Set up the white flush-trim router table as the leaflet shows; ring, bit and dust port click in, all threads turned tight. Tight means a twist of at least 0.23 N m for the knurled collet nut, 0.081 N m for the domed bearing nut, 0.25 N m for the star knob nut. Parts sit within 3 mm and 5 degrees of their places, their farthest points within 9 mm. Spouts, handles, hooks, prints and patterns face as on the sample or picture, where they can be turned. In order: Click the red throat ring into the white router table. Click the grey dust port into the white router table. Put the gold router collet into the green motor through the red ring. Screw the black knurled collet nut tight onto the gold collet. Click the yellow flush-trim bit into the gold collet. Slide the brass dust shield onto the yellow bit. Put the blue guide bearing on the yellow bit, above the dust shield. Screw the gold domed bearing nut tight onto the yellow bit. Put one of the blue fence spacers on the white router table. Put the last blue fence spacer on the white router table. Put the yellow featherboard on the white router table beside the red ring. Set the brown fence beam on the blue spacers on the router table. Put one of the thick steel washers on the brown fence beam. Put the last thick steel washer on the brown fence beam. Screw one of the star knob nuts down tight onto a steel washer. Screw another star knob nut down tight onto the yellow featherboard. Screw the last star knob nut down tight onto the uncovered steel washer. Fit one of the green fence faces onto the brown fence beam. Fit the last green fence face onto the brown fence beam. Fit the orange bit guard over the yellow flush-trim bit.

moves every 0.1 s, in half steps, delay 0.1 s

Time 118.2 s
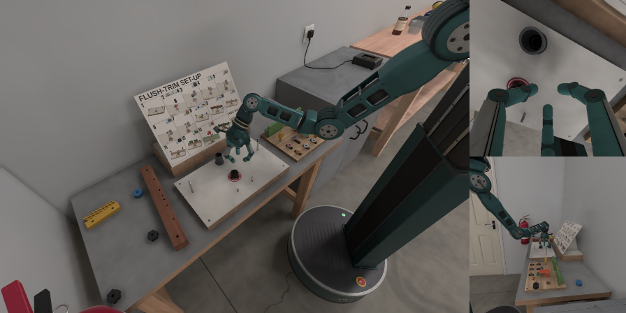C547 R494666407500600500582500557040t500472652i524514652m476514652e570617395

hold
hold
R500490500e498488501
R500472500e498472501
R499458498e498460501
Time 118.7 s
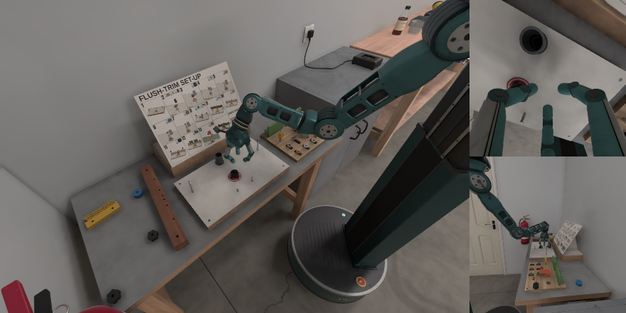C547 R494665407500600500582500557040t500472652i525514652m476514652e570615395

R500456500e500456500
R500466500e500462500
R500482500e500478500
hold
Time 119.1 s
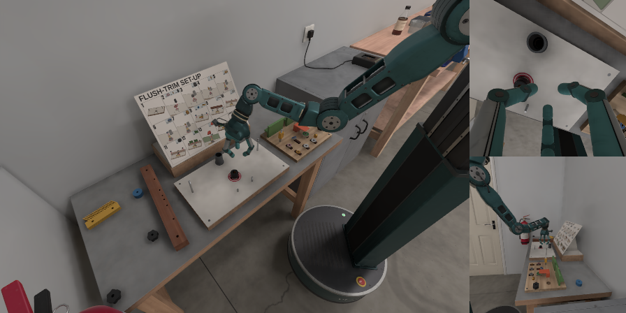C547 R494657407500600500582500557040t500472652i525514652m476514652e570607395

hold
R500498500
hold
hold
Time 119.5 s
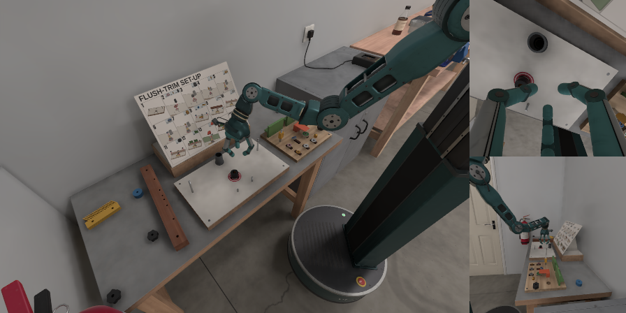C547 R494657407500600500582500557040t500472652i525514652m476514652e570607395

R510496507500502500500
R524490517500504500500
R542480531500510500500
R560472546500514500500
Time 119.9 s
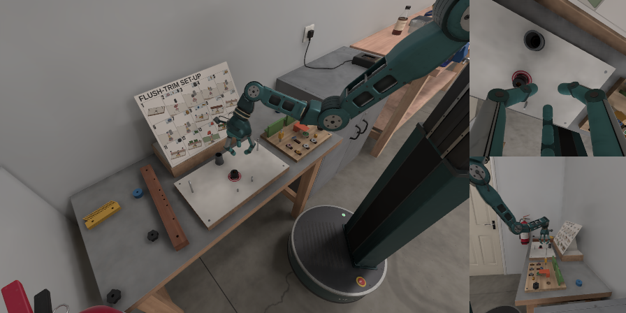C547 R499654411500600500584500554040t500472652i525514652m476514652e574609396

R575468557499516498500
R584468563499516498500
R588480565500518500500
R588496565500518500500
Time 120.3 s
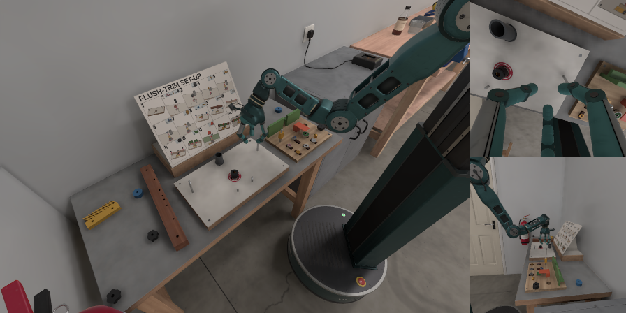C547 R513649422500600500589500545040t500472652i525514652m476514652e585613398

R589508566499518498500
R588516567499518498500
R586522564502518499500
R579524559502516499500
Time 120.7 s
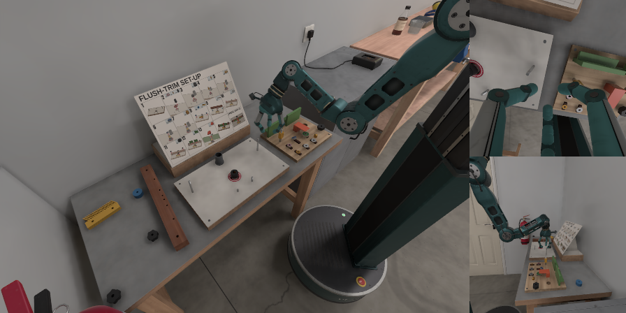C547 R535651437499600499595501531040t500472652i525514652m476514652e595616399

R563520546502512499500
R545516535499510498500
R526510519
R509504506502502499500
